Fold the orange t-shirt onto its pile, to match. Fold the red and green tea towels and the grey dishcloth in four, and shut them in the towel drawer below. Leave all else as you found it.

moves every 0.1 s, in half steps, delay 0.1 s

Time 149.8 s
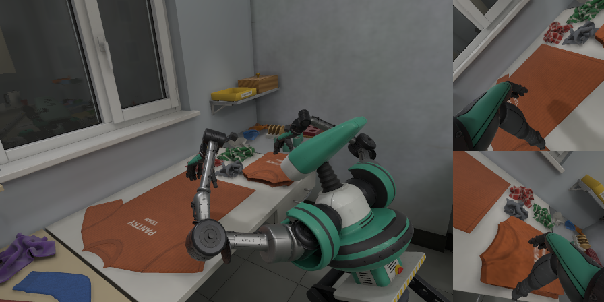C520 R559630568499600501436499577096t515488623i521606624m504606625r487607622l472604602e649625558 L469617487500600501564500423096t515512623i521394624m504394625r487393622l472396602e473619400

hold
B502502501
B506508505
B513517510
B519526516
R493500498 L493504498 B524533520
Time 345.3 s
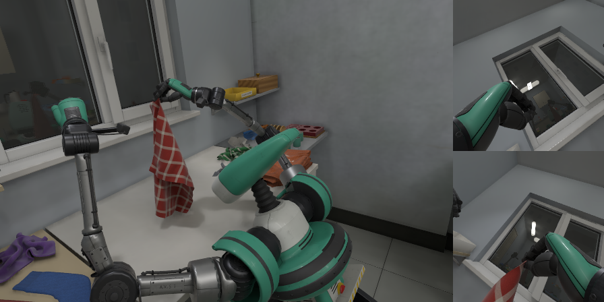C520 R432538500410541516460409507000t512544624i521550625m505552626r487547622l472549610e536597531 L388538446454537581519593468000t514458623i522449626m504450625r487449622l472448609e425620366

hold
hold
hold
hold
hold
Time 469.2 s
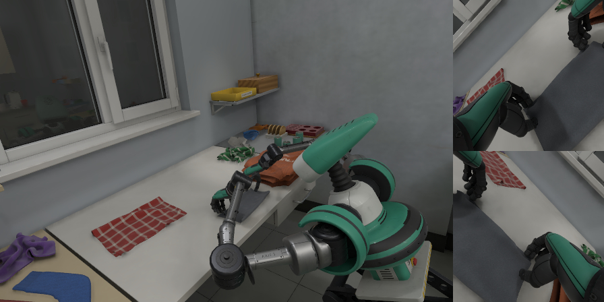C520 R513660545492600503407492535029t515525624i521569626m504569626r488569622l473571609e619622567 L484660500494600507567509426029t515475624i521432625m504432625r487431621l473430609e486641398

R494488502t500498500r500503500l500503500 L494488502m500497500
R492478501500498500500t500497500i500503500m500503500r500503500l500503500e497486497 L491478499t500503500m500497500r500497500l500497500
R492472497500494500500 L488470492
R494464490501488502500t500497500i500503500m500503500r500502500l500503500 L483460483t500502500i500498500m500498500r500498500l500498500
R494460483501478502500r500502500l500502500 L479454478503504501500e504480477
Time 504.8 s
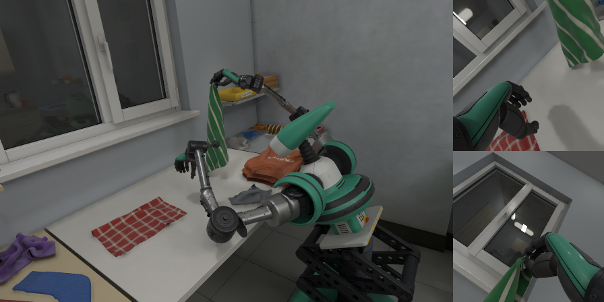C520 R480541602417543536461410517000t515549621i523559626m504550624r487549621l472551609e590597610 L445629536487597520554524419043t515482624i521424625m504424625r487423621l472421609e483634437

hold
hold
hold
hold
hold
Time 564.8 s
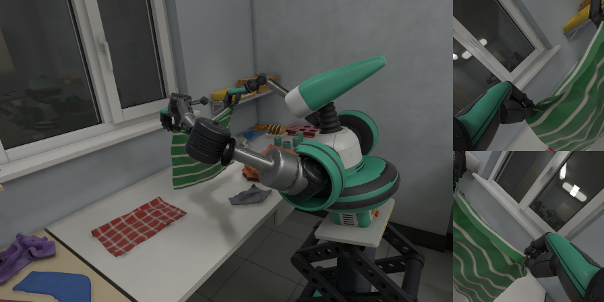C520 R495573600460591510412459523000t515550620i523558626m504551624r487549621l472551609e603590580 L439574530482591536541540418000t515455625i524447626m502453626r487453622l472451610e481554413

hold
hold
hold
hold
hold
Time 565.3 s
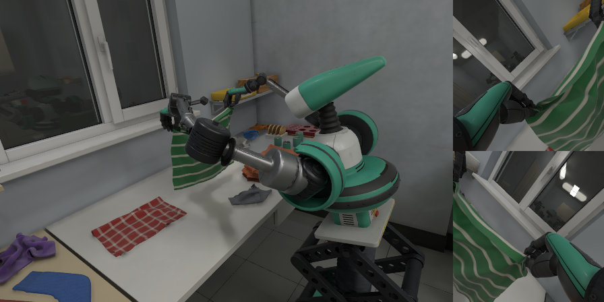C520 R495573600460591510412459522000t515550620i523558626m504551624r487549621l472551609e603590580 L439574530482591536541541418000t515455625i524447626m502453626r487453622l472451610e481554413

hold
hold
hold
hold
hold
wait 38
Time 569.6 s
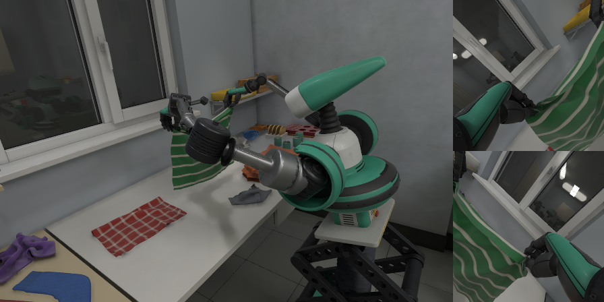C520 R495573600460591510412459523000t515550620i523558626m504551624r487549621l472551609e603590580 L439574530482591536541541418000t515455625i524447626m502453626r487453622l472451610e481554413

hold
hold
Rt504517491
hold
hold
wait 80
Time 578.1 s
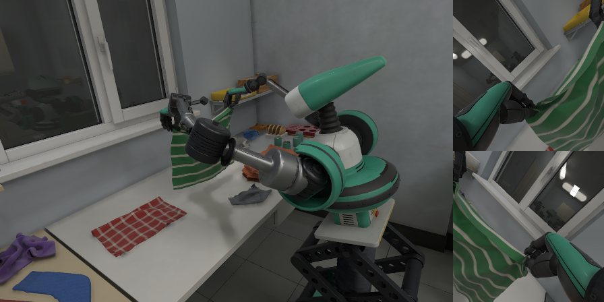C520 R495573600460591510412459523000t515550620i523558626m504551624r487549621l472551609e603590580 L439574530482591536541541418000t515455625i524447626m502453626r487453622l472451610e481554413

hold
hold
hold
hold
hold
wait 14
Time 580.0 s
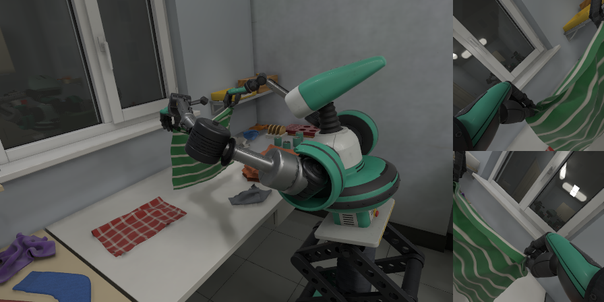C520 R495573600460591510412459523000t515550620i523558626m504551624r487549621l472551609e603590580 L439574530482591536541541418000t515455625i524447626m502453626r487453622l472451610e481554413

hold
hold
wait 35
R509500501 L509498501e506490498
R520502503 L520500503
R532506505 L532504505
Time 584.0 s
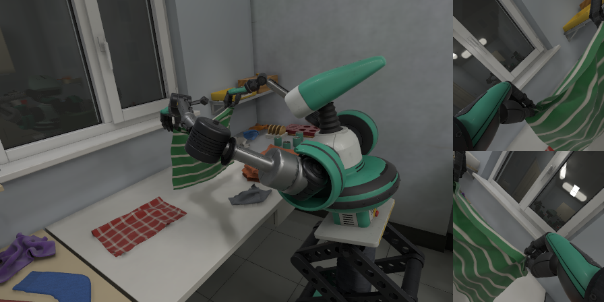C520 R497573601460591510412459522000t515551620i523558626m504551624r487549621l472551609e605590580 L440574531482591537541541418000t515455625i524447626m502453626r487453622l472451610e482553412

R538512505499500498500 L538514505
R535520502 L534522500e496510489
R526530496 L526528496e492516486
R514536497500500500500 L513534495
R501534502501500502500 L503534501
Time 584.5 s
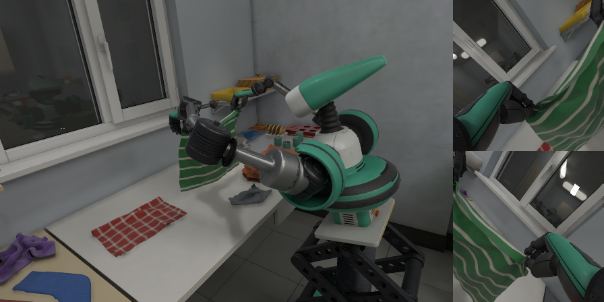C520 R504579601461591510411459523000t514551620i523558626m504551624r487549621l472551609e614593581 L448580531481591536541541418000t515455625i524447626m502453626r487453622l472451610e482554410

R482530515500502504500 L482532514505502502500
R468524527501504508500 L466524528508502503500
R459520533501504508500e478508500 L457520532508500503500
R459516533504502509500e478506500 L458518531508498503500e494506530
R463514531504502509500 L462516530508498505500
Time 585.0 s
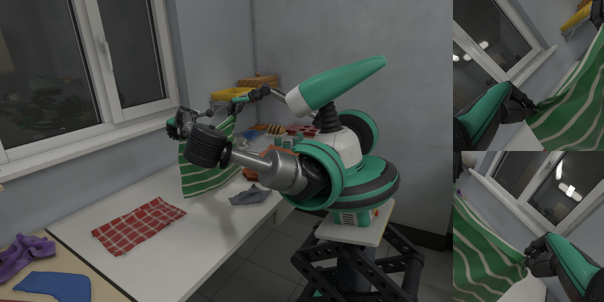C520 R496586607456589512414454524000t514551620i523558626m504551624r487549621l472551609e610596581 L440587537480589541540546420000t515455625i524447626m502453626r487453622l472451610e479558415

R466516528504502511500 L466514528509498507500
R466518528504502511500 L465516526511496506500
R466520528504502511500 L465520526510496505500
R468524527504504511500 L465524526510496505500
R469528525502504512500 L467526526511496506500
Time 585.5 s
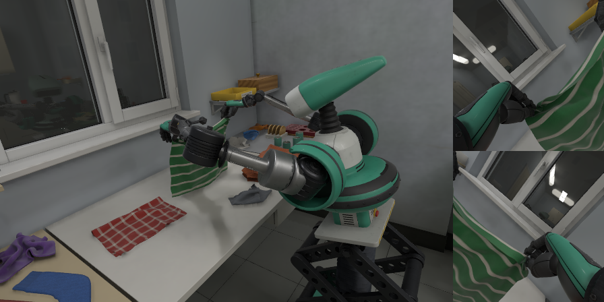C520 R487591615448584515419446524000t514551620i523558626m504551624r487549621l472551609e605600580 L430591544475584548539554426000t515455625i524447626m502453626r487453622l472451610e477561422

R472526522502502512500 L472526522511496506500
R476522520504500509500 L475522518508498505500
R482516515503502507500 L482518514508498503500
R488512509502502506500 L487512509506498504500
R495508504 L493506503
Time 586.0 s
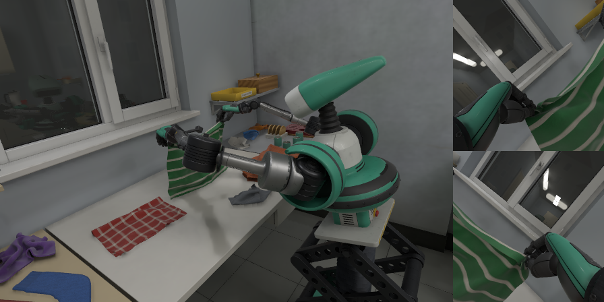C520 R481596620442580517424439524000t514551620i523558626m504551624r487549621l472551609e601603579 L424597549470579553539561431000t515455625i524447626m502453626r487453622l472451610e475569426

L498500501
hold
hold
hold
hold
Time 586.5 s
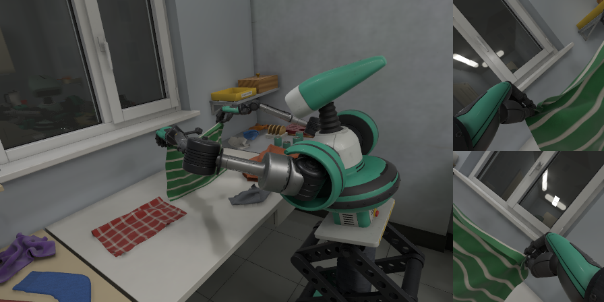C520 R481596620442579518424439524000t514551620i523558626m504551624r487549621l472551609e601604579 L424597549470579553538561431000t515455625i524447626m502453626r487453622l472451610e474569427

hold
hold
hold
hold
hold
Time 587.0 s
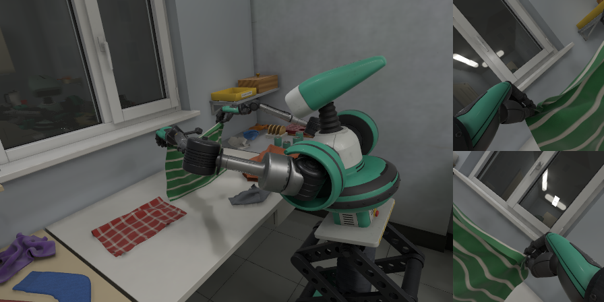C520 R481596620442579518424439524000t514551620i523558626m504551624r487549621l472551609e601604579 L424597549470579553538561431000t515455625i524447626m502453626r487453622l472451610e474569426

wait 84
R503498497 L504498499 B501500500
R506498493 L507498495 B503500500
R512498491 L510500492e499500487 B506500500
R515500488 L512500487e499500481 B510499500
R518500485 L518500485e499502475 B512499500
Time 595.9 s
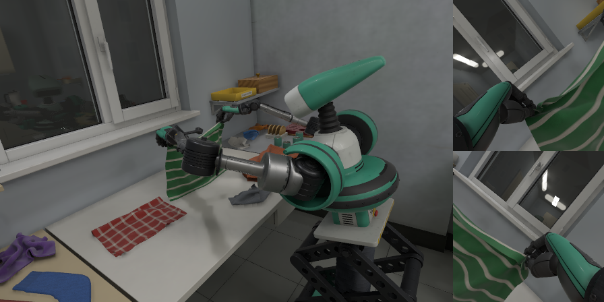C520 R481596620442579518425439524000t514551620i523558626m504551624r487549621l472551609e602604581 L424597549470579553538562431000t515455625i524447626m502453626r487453622l472451610e472569426

R520504484 L520500484e498504477 B514499501
R521500481 L521500483e499504475 B514499501
R522498479 L520498479e501500474 B515499501
R521498481 L521500481 B513499500
R518498486 L518498485 B511499500
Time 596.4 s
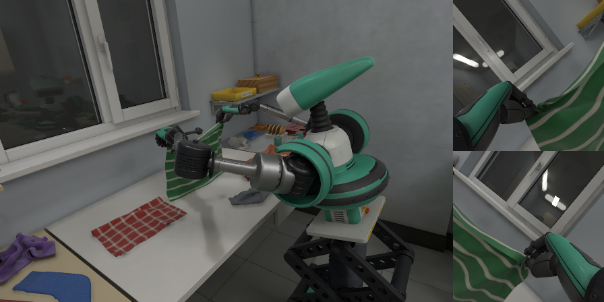C520 R481596620442579518425439524000t514551620i523558626m504551624r487549621l472551609e603605586 L424597549469579553538562431000t515455625i524447626m502453626r487453622l472451610e467570424

R513500489 L513500491 B509499500
R510498492 L510498494 B506500500
L505500496
hold
hold
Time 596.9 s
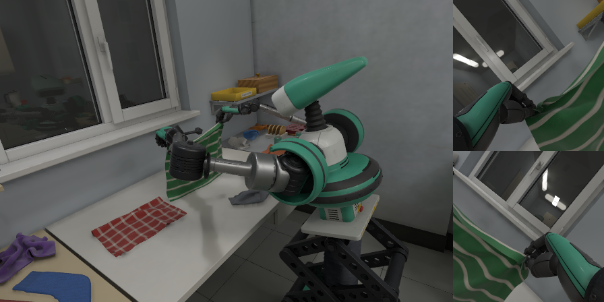C520 R480597620442579518424439524000t514551620i523558626m504551624r487549621l472551609e604605588 L424597550469579553539561431000t515455625i524447626m502453626r487453622l472451610e465571424

hold
R500500500
hold
hold
hold
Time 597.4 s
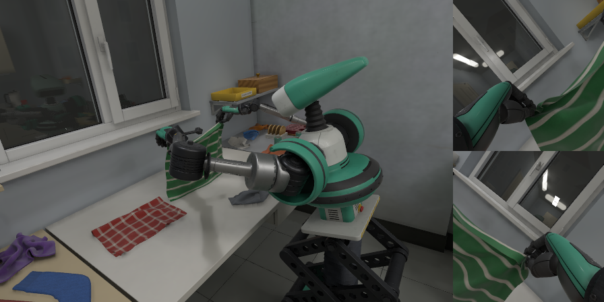C520 R480596620442579518424439524000t514551620i523558626m504551624r487549621l472551609e604605588 L424597549469579553539561431000t515455625i524447626m502453626r487453622l472451610e465571424

hold
hold
hold
hold
hold
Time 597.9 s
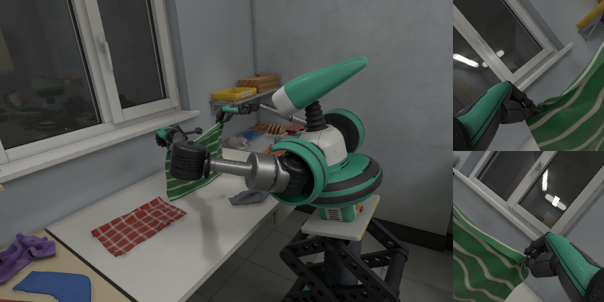C520 R480596620442579518424439524000t514551620i523558626m504551624r487549621l472551609e604605588 L424597549469579553539561431000t515455625i524447626m502453626r487453622l472451610e465571424

hold
hold
hold
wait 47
R497504503501500502500 L496504501
R491510505 L493510505503500501500
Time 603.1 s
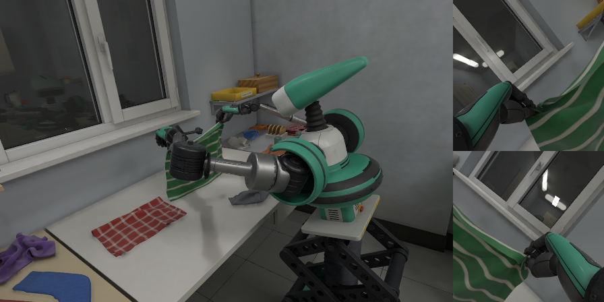C520 R480596620441579518425439524000t514551620i523558626m504551624r487549621l472551609e604605588 L424597549469579553539561431000t515455625i524447626m502453626r487453622l472451610e465571424

R487520511501500504500 L487518509505500502500
R480524516502502506500 L482522514505498502500
R477530519503502507500 L477528518506498504500
R474534521504502509500 L476530520508498505500
R473536523504502509500 L472532522508498505500
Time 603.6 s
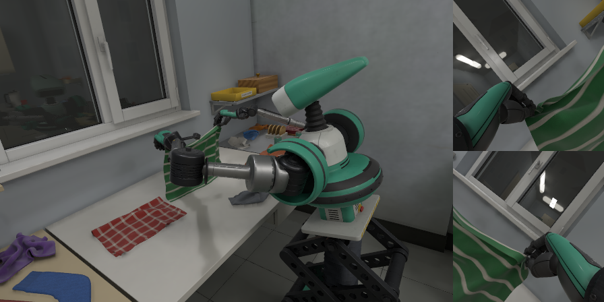C520 R475603624437575520428434523000t514551620i523558626m504551624r487549621l472551609e600609587 L419603553467575557537566435000t515455625i524447626m502453626r487453622l472451610e463579427

R471534524504504509500 L470532522508498503500
R470532522504504509500 L470532522510498505500
R471532524504504511500 L473532523510496505500
R471532526504504511500 L471532524508496505500
R469532525504504509500 L471530526509496507500
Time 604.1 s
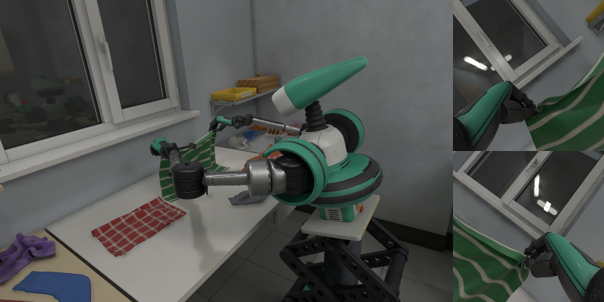C520 R467612631432569524435428523000t514551620i523558626m504551624r487549621l472551609e593613585 L411611560463570561536572441000t515455625i524447626m502453626r487453622l472451610e462592435

R469530525504504509500 L469532525509496507500
R467528526504502509500 L467530526509496507500
R468524527504502509500 L467524526508498505500
R470516529504504509500 L469518525508498505500
R470514527505504509500 L471518524508498505500
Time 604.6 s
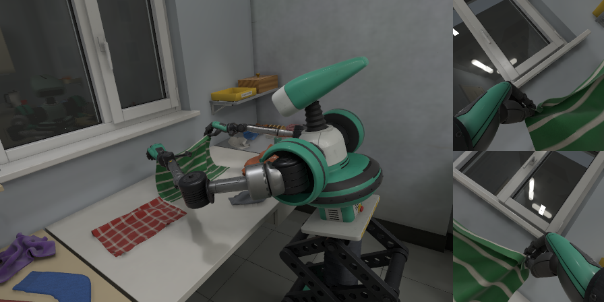C520 R458618637427563527441422523000t514551620i523558626m504551624r487549621l472551609e583613582 L402618567458563565534578447000t515455625i524447626m502453626r487453622l472451610e466606445

R470518527505502509500 L471522524508498505500
R473530523505502507500 L474528521506498504500
R482534515 L482532514
R490530508502500499500 L492528507
R497522503499500498500 L499522503500500500500
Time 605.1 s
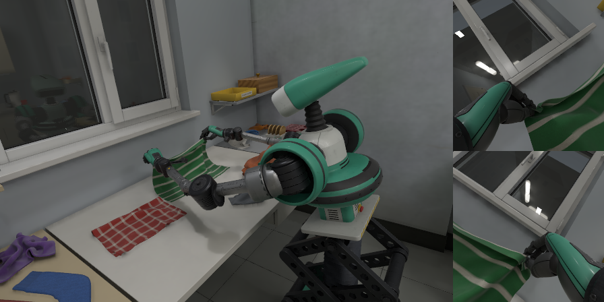C520 R452626642425559529445420522000t514551620i523558626m504551624r487549621l472551609e568619573 L396625571456559567533580450000t515455625i524447626m502453626r487453622l472451610e472615457

R500514500 L501514502499500498500
R500508500 L500506500
L500500500
hold
hold
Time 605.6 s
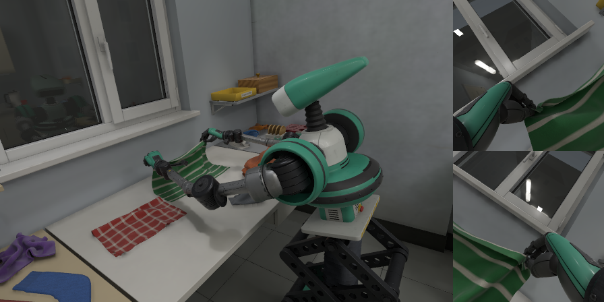C520 R452628642425560529444420522000t514551620i523558626m504551624r487549621l472551609e567619572 L396628571456560567533580450000t515455625i524447626m502453626r487453622l472451610e473615458

hold
hold
R501496502
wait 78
R503498497499500496500 L504496499497500499500
R506498493497500493500 L507496495492500497500
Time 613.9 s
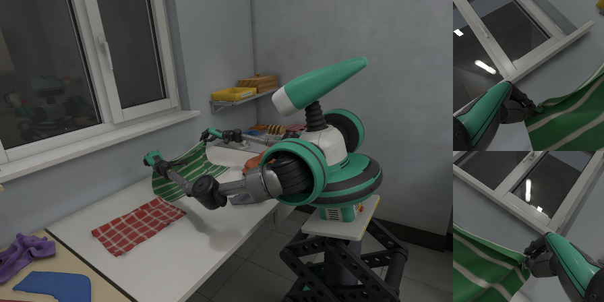C520 R452627643425560529444420522000t514551620i523558626m504551624r487549621l472551609e567619573 L396628571456560567533580450000t515455625i524447626m502453626r487453622l472451610e472615458

R511494489498500488500 L514492492489502494500
R516500485494500485500 L517500487488502492500
R521510481493500481500e552460540 L516510481485502489500
R523518481490500480500e549456537 L517516478482502488500
R525522482491500482500e541466527 L519518478483502489500e484430480
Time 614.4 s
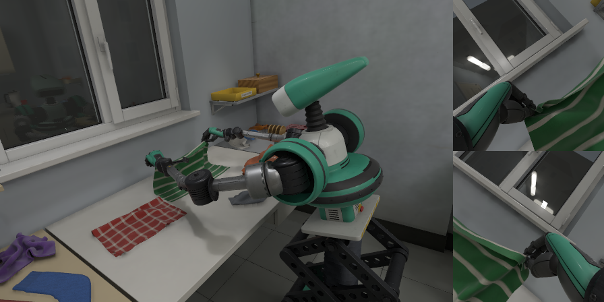C520 R456628639434570527434429525000t514551620i523558626m504551624r487549621l472551609e578612581 L400629569462570560538572441000t515455625i524447626m502453626r487453622l472451610e466601451

R524528480491500482500e532484516 L524528480483502489500e491440487
R524528480492500484500e528494511 L523528481483502489500
R524530480492500484500 L523530481483502489500
R523528481491500482500 L523526482484502491500
R523526481491500482500 L524526484483502489500
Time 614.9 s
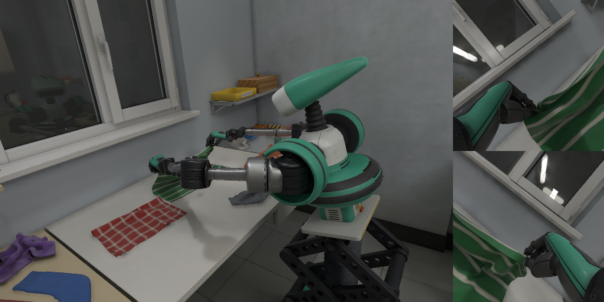C520 R462636635445581522425441530000t514551620i523558626m504551624r487549621l472551609e585610584 L406636563469581550543559431000t515454625i524447626m502453625r487453622l472451610e465589448

R520526479493498481500 L524526484483502489500
R523528481493498481500 L521526483483502489500
R521528481494500483500 L523526482484502491500
R521528481494500483500 L521526483484502491500
R521528481494500483500 L523526482484502491500
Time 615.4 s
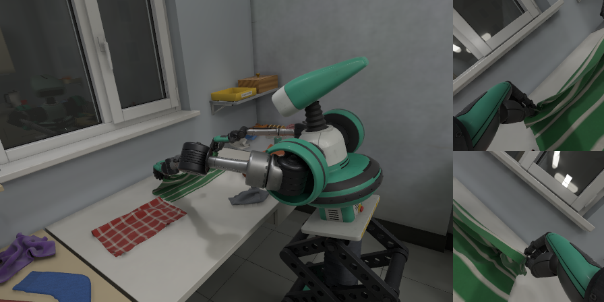C520 R468644630459590517417456533000t515551620i523558626m504551624r487549621l472551609e588610585 L412644559477589539546545423000t515454625i524447627m502453625r487453622l472451610e467578452

R521524481494500483500 L521524483484502491500
R520522484493500488500 L520522486486502492500
R515516488494500490500 L515518490490502495500
R511514489496500491500 L512514491490500497500
R507510491497500493500 L509512490492500495500
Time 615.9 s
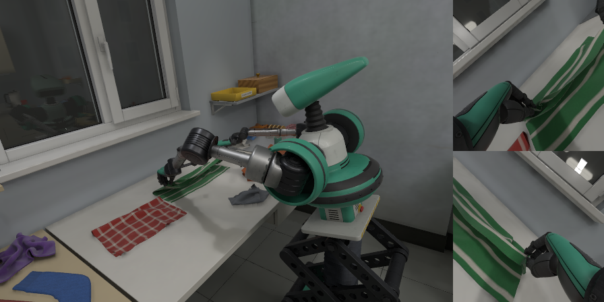C520 R473650626470595512412468535000t515551620i523558626m504551624r487549621l472551609e590610585 L417650555483594529547533418000t515454625i524447627m502453625r487453622l472451610e470572456

R508508493498500494500e503494501 L508508493e500500500
L506500498495502498500e497500499
L505514496e497512497
Le502498495
hold
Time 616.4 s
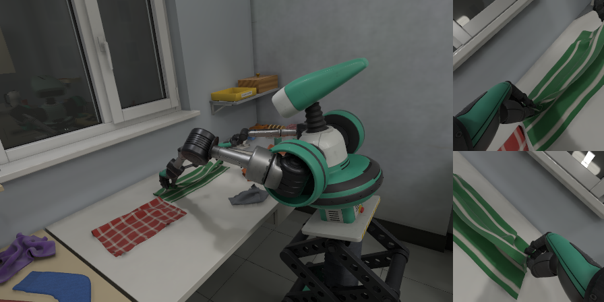C520 R474652625473596511411471535000t515551620i523558626m504551624r487549621l472551609e590610586 L418652554485596525547529417000t515454625i524447627m502453625r487453622l472451610e470572455

hold
hold
hold
hold
R498502501 L500500500
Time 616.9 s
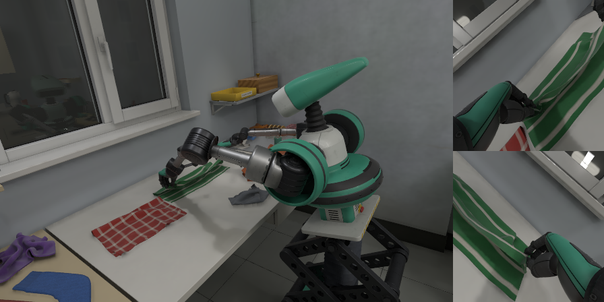C520 R474652625473596510411471535000t515551620i523558626m504551624r487549621l472551609e590609585 L418652554486596525547529417000t515454625i524447627m502453625r487453622l472451610e470572456

L500500500
hold
hold
hold
R500500500
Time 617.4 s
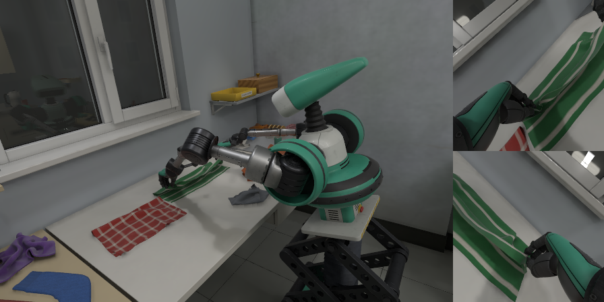C520 R474652625473596510411471535000t515551620i523558626m504551624r487549621l472551609e590609585 L418652554486596525547529417000t515454625i524447627m502453625r487453622l472451610e470572456

hold
hold
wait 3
R506500498 L503500497
R509500495 L506500493
R512500491499500498500 L511500489499500498500
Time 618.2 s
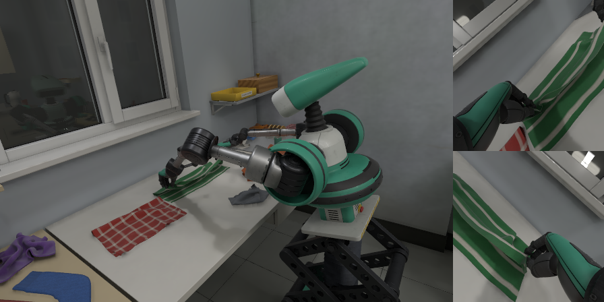C520 R475652624473596510411471535000t515551620i523558626m504551624r487549621l472551609e591610586 L418652554486596525547529416000t515454625i524447627m502453625r487453622l472451610e469572455

R515500488499500496500 L517500487
R518502486499500496500 L518502485497500497500e488508468
R521504483498500494500 L519506482495500498500
R521506483498500494500 L523506482495500498500e491506476
R521512483498500494500 L524512484494500496500e491512476
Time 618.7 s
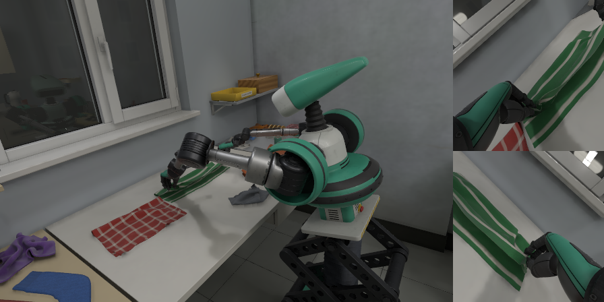C520 R479653621476597509410474536000t515551620i523558626m504551624r487549621l472551609e595609586 L422653550487597522547526416000t515454625i524447627m502453625r487453622l472451610e467574448

R515514488498498494500 L515516488494500496500e492516484
R507518491498498494500 L508520493495500498500e495516493
R503520497 L505520496e495518498
R502518499499500498500 L502518499497500499500e497516499
R502520499 L502518499e497518499
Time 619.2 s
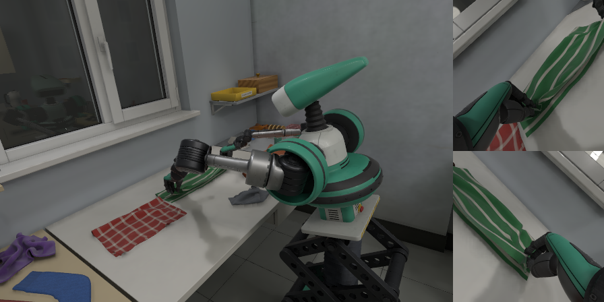C520 R482657619480598508409478535000t515551620i523558626m504551624r487549621l472551609e596610586 L426657548489598519548522415000t515454625i524447627m502453625r487453622l472451610e465578446

R500512500499500498500 L501512502e497516499
Le499510496
hold
hold
hold
